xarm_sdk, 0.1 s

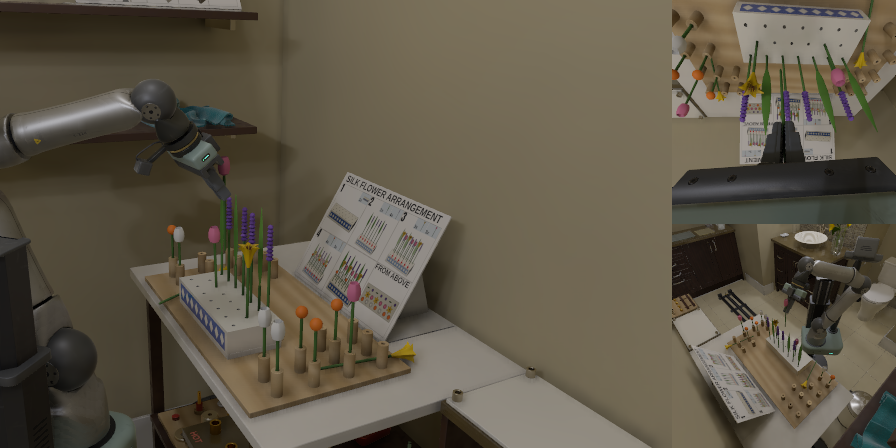R 233 -237 323, 47 -36 -81, 61 79 0, 3. Camera -920 -733 670, 93 21 -31, 24 -97 4
arm.set_servo_cartesian([233.3, -237.3, 322.6, -179.9, 36.2, 142.3])
arm.set_gripper_position(25)

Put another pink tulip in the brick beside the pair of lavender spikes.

arm.set_servo_cartesian([260.0, -231.8, 280.6, -180.0, 36.2, 142.3])
arm.set_gripper_position(2)
